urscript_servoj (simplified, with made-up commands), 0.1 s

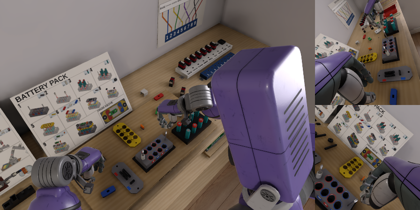R joints 81 37 -41 128 46 -104 48, 483 -110 157, 1 0 -100, 98 20 1, 4, tips 14 36 124, 25 56 126, 6 55 125, -10 43 56. L joints 79 52 -26 108 89 -91 -20, 486 207 184, 0 0 -100, -46 89 0, 19, tips 15 -30 124, 24 -63 125, 6 -64 125, -10 -40 66. Torso joints 411. Base. Camera 108 333 889, 47 -49 -73, -70 -71 3
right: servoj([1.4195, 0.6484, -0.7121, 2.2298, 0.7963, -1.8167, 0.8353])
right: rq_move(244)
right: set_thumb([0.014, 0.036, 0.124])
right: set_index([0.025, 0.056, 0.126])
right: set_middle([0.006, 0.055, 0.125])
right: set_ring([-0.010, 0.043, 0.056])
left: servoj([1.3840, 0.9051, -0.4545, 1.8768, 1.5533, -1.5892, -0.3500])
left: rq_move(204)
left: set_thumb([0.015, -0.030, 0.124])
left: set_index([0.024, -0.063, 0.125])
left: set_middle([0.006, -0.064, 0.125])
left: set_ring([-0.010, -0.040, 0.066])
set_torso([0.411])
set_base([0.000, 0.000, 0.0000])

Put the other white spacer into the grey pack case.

right: servoj([1.3938, 0.6605, -0.7230, 2.2382, 0.7862, -1.7967, 0.8407])
right: rq_move(255)
right: set_thumb([0.016, 0.048, 0.120])
right: set_index([0.022, 0.047, 0.123])
right: set_middle([0.006, 0.050, 0.123])
left: servoj([1.3861, 0.9051, -0.4544, 1.8777, 1.5533, -1.5906, -0.3486])
